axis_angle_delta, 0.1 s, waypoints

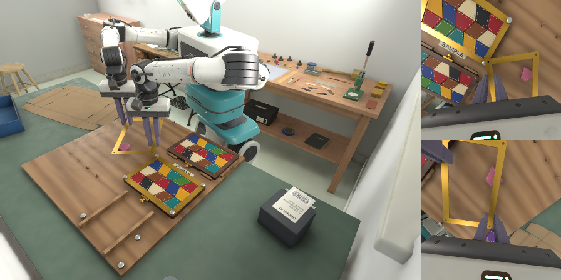R 443 -29 61, -1 -1 -100, 83 -56 0, 16. L 411 153 62, 1 0 -100, 82 -57 0, 16. Base. Camera 650 821 602, -47 -64 -61, -82 57 2

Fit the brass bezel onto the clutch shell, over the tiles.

right position: -1.2 0.5 0.1; rotation: 0.00 0.00 1.00 8.9; gripper: 0.0
left position: -3.8 -0.3 0.1; rotation: -0.01 0.06 1.00 8.5; gripper: 0.0
base: 0.0 0.0 0.0
